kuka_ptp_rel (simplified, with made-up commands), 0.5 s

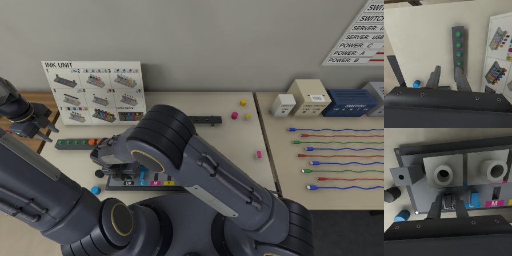R joints -67 74 -5 79 -5 44 69, 266 256 839, 0 0 -100, 0 -100 0, 26. L joints 22 22 -24 89 -6 56 39, 378 527 974, 0 0 -100, 99 -17 0, 32. Torso joints 541. Base. Head 0 57. Camera 42 3 1544, 54 0 -84, 0 -100 0

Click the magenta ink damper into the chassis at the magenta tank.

R: PTP_REL {A1 -0.66, A2 -6.21, A3 -0.16, A4 1.49, A5 0.04, A6 4.66, A7 -0.24}
L: PTP_REL {A1 -0.02, A2 -0.03, A3 0.00, A4 0.06, A5 -0.02, A6 -0.03, A7 0.02}
